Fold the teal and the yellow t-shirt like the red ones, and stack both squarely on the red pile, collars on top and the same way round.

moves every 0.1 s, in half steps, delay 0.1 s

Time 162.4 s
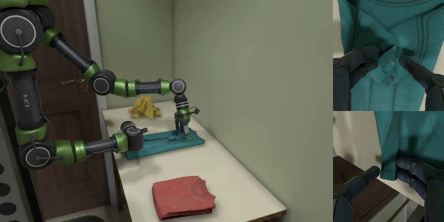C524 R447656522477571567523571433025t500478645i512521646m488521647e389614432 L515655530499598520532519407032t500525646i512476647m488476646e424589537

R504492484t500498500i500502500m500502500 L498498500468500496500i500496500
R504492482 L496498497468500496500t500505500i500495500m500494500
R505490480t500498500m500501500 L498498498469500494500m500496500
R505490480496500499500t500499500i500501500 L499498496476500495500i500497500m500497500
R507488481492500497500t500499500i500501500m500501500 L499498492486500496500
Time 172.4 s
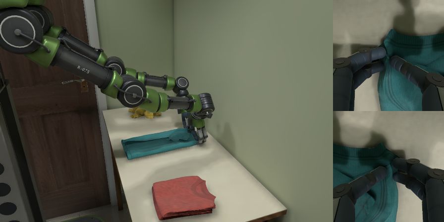C524 R534661524510599508550502413003t500492640i512512643m488511643e463577468 L524661552513599499513497401000t500507639i512490643m488490643e434577554

R494502499t500506499i500494499 Lt500494499i500507499m500508499
R494502499498500500500t500504500i500496500m500495499 L494502497t500496499i500504499m500506499
Ri500495499m500494499 L494504497t500496499i500505499m500506499
R494504501t500503499i500496499m500495499 L496504497502500502500t500497500i500504499m500505499
Rt500505498i500495498m500494498 L496506497t500495499i500505499m500506499
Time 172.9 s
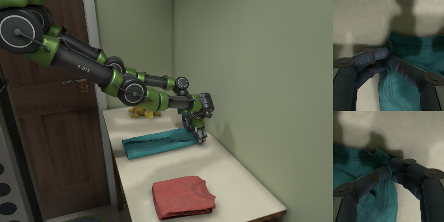C524 R533661525511599508550501413000t500493641i512510644m488509644e463576469 L524661552514599500513499401000t500506640i512492643m488491644e434577554

Rm500494499
R496506499498500500500t500510495i500491496m500490496 L495506495t500491496i500508497m500509497
Rt500512495i500489496m500488496
R494506501t500515493i500487495m500486495 L495504495t500487493i500512495m500513495
Rt500515492m500486494 L495504495502500500500t500486492i500513494m500514494
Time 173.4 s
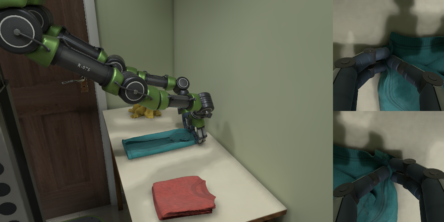C524 R534661525511599507550500413000t500493641i512509644m488509644e464574470 L524661551513599501513500401000t500506641i512493644m488492644e435575554

Rt500515492i500486494m500485494 L497506495
R494506499498500500500t500515492 Lt500485492
hold
hold
L494504497
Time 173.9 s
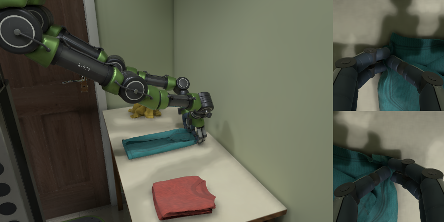C524 R533661525511599506550499413000t500495641i512508644m488508644e464574470 L525661551513599502513501401000t500505641i512494644m488492644e435576553

R494504499
hold
hold
hold
R492502499 L494502497
R490498499502500500500 L492498497
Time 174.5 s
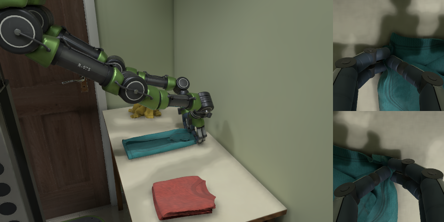C524 R534661525511599505550499413000t500495641i512508644m488508644e464574470 L525661551513599502513501401000t500505641i512494644m488492644e435576553

R490490499502500498500 L493490495
R488482496504500499500 L489482494498500498500m500514494
R485470494505500497500 L485470494497500495500
R481462491506500497500t500515492m500486494 L483460494
R477452491507500495500 L479452493497500494500
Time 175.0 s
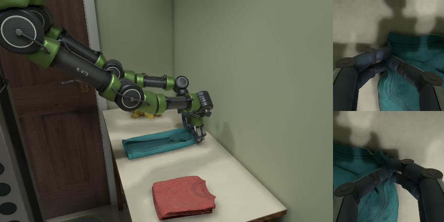C524 R532659525512599507550501413000t500495641i512507644m488507644e459581467 L524659551514599501513500401000t500505641i512494644m488492644e430582552

R473446490507500495500 L475446492497500492500
R469442488507500493500i500487494m500485493 L467444489499500492500
R463440487507500493500 L463440487499500490500
R460440484507500493500 L459440486499500490500
R456442484507500493500 L456442484499500490500
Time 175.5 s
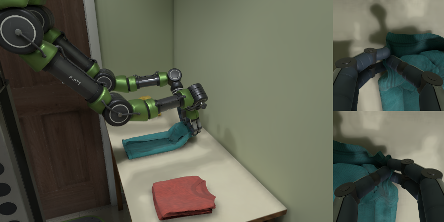C524 R527647523516598513550503413000t500495641i512507644m488507645e449593462 L518647549519598500513498401000t500505641i512494644m488493644e420592551

R452448481505500491500 L452448483501500490500m500514494
R450454481505500491500 L450452483502500488500
R448458481506500489500 L448458483502500488500i500513494
R444460480506500487500 L444460480502500486500
R440462480506500487500 L440462478502500484500
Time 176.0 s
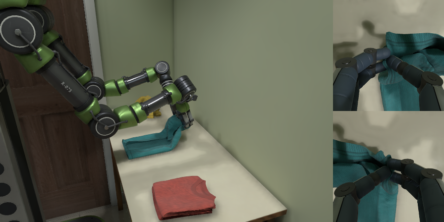C524 R517636519523596517550503413000t500495641i512507644m488507645e437602456 L509636545528596501513497401000t500505641i512494644m488493644e407601548

R436464479506500487500 L437464477504500484500
R435468477508500485500 L435468477504500484500
R433472477508500485500 L435472477504500484500
R433478475506502485500t500516491 L433478477504500484500
R435484475506502485500 L433486477504500484500
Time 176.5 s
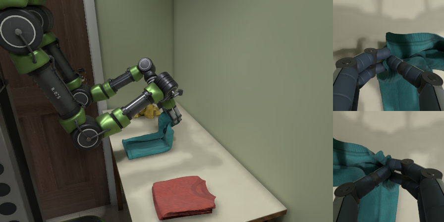C524 R504628515534592522550502414000t500495641i512507644m488507645e423609449 L496628541539592503512498401000t500505641i512494644m488493644e392609544

R435494477506502485500 L433494475504498484500
R433502477506500483500 L433502475504498482500
R433510477507500481500 L433510477505498480500
R431516474507500481500 L433516477507500479500
R431522474507502481500 L433520477507500479500
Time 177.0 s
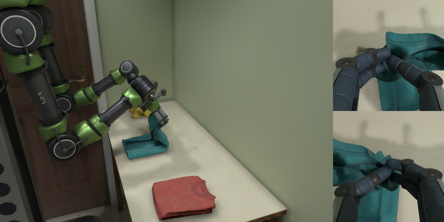C524 R490627510545585526550500413000t500495641i512507644m488507645e405614440 L481627535551586507513500401000t500505641i512494644m488493644e372613541

R433524477507502481500 L433524477507500481500
R435528477507500479500 L433528475507498481500
R437530477507500479500 L437530477507498481500
R439532477507500481500 L440532478507500479500
R442534480507502481500 L442534480505500480500
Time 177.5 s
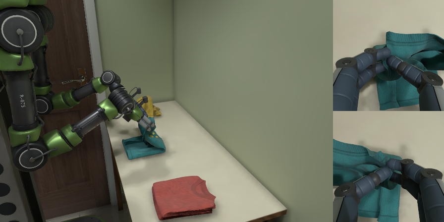C524 R476632505557576530549497413000t500495641i512507644m488507645e383613427 L468632530563577511514503401000t500505641i512494644m488493644e347613539

R448538481507502481500 L446538480505500480500
R452540483506500483500 L450540483504498482500
R458538484506500485500 L458540486506498485500
R463536487506500487500 L463536489506500487500
R471532490504500488500 L473530490504500488500
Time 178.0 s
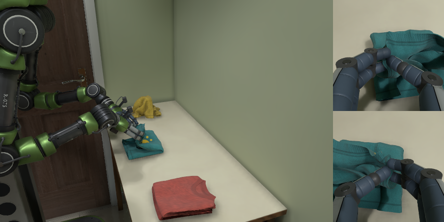C524 R465640501567566533548495412000t500495641i512507644m488507645e368608414 L457640526573567515515505401000t500505641i512495644m488493644e328608542

R479526493503500492500 L479526493503500490500
R487518494503500494500 L485520494
R490512497 L490512497501500496500
hold
R498502500
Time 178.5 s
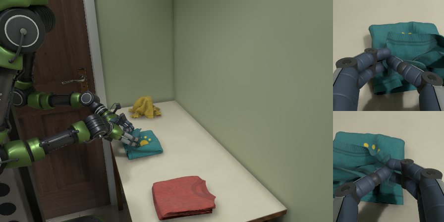C524 R461645499571561534547494412000t500495641i512507644m488507645e364605408 L452645525577562516516506401000t500505641i512495644m488493644e321606545

hold
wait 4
R502500500 L502502500
hold
hold
hold
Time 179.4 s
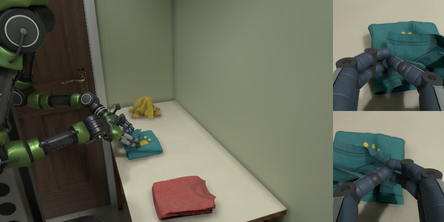C524 R461646499571561534547494412000t500495641i512507644m488507645e364605408 L452646525577561516516506401000t500505641i512495644m488493644e321606545

hold
R500500500501500496500 L500500500500500498500
R500502500501500492500 L500500500503500494500
R500506500504500486500 L500504502506500487500
R502508500507500481500 L500506502507502481500
R502510500507500477500 L501510504508502475500
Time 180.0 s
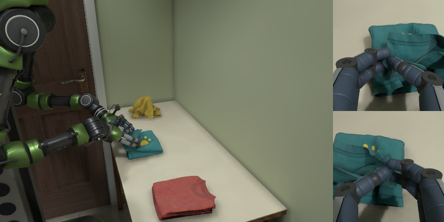C524 R461646499574557535547493412000t500495641i512507644m488507645e364605408 L453646525580557517516507402000t500505641i512495644m488493644e321605546

R504510501510498473500 L501510504508502473500
R504512501510498473500 L502510502510502473500
R504512501510500473500 L502512502510500473500
R504514501508500473500 L504514501510500473500
R504514501508500473500 L504514503510500471500
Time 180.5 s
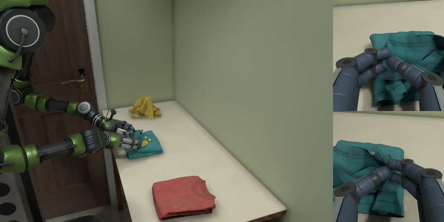C524 R462648500583539539546490412000t500495641i512506644m488507645e363603405 L453648526590539519517510402000t500505641i512495644m488493644e318604547

R504514501508500473500 L504514503510500471500
R504514501510500473500 L504514503510500473500
R504516501510500473500 L504516503509500475500t500485492
R502516500508500475500 L502514502508500475500m500515493
R502512500505500478500 L502512502507500481500
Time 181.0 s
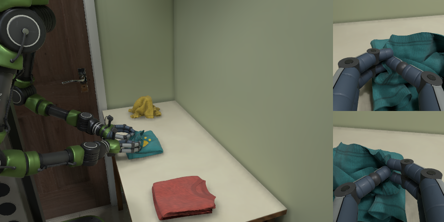C524 R463651500589519541544487411000t500495641i512506644m488507645e365604405 L454651526596519521519514403000t500504641i512498642m488493645e320605549

R502506500504500484500 L502506502504500484500
hold
hold
hold
L500500500
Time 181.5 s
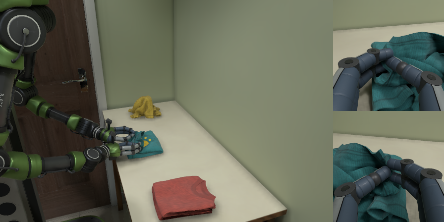C524 R464652500590510542543486411000t500495641i512506644m488507645e367605406 L455652526597510521520514403000t500504641i512498642m488493645e322605548

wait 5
R500498500 L500498500
R502496500 L502494500
R506490501 L506490501502498500500
R510484501 L510484503
R514476504 L514476504
R516470504 L517470506
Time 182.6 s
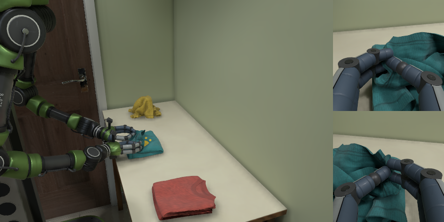C524 R465650500590510542543485411000t500495641i512506644m488507645e367605407 L456650527597510522521515403000t500504641i512498642m488493645e322606548

R522466505 L521466507
R525462508 L525462508
R529460510 L529462510
R531460510 L533460511
R535460511 L535462513
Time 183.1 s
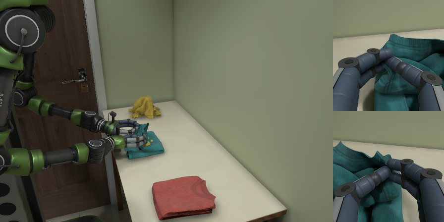C524 R470643502590510542543486411000t500495641i512506644m488507645e366606409 L461643528597511522521515403000t500504641i512498642m488493645e322606546

R537462511500502500500 L537462513
R539462513 L537464513
R539466513 L539464513
R540468516 L541468514
R542472516 L542472516
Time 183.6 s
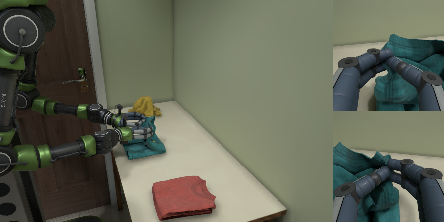C524 R478635505591510541542486410000t500495641i512506644m488507645e368608414 L469635531597510522521515403000t500504641i512498642m488493645e327608542

R548478519 L548478519
R552482517 L552482519
R552486519 L552486519
R546490516 L546488516
R529498510 L529498510
